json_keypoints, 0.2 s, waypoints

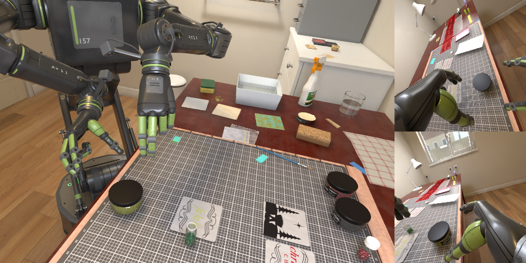R 521 -113 79, 78 27 -56, 41 -90 13, 96, tips 15 -12 123, 24 105 124, 6 107 126, -10 40 66, -22 39 60. L 576 -11 149, 1 1 -100, -92 40 0, 88, tips 15 5 124, 24 -98 126, 6 -99 125, -10 -41 66, -21 -39 60. Camera 1027 -185 479, -70 47 -54, 50 86 10
{"right": {"points": [427.4, -145.4, 146.5, 497.5, -60.5, 71.4, 545.0, -165.2, 87.0], "thumb": [15.1, -12.4, 122.9], "index": [24.0, 105.4, 124.0], "middle": [6.1, 106.7, 125.6], "ring": [-9.5, 39.7, 66.1], "little": [-21.7, 38.9, 59.7]}, "left": {"points": [575.3, -11.9, 269.3, 526.8, 10.6, 149.0, 625.8, -32.3, 149.5], "thumb": [15.0, 4.5, 124.1], "index": [24.2, -98.0, 125.7], "middle": [6.5, -98.8, 125.0], "ring": [-9.6, -40.6, 66.1], "little": [-21.5, -38.9, 59.5]}}

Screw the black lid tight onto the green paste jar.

{"right": {"points": [424.5, -146.9, 148.4, 494.7, -62.1, 73.3, 542.1, -166.8, 88.8], "thumb": [14.7, -12.0, 122.6], "index": [24.1, 105.4, 124.0], "middle": [6.0, 106.5, 125.6], "ring": [-9.5, 39.7, 66.3], "little": [-21.4, 39.1, 58.8]}, "left": {"points": [575.7, -11.8, 268.6, 526.9, 11.0, 148.5, 626.3, -32.2, 148.8], "thumb": [14.7, 4.4, 123.9], "middle": [6.5, -99.0, 125.0], "ring": [-9.6, -40.6, 66.2], "little": [-21.1, -39.0, 59.1]}}
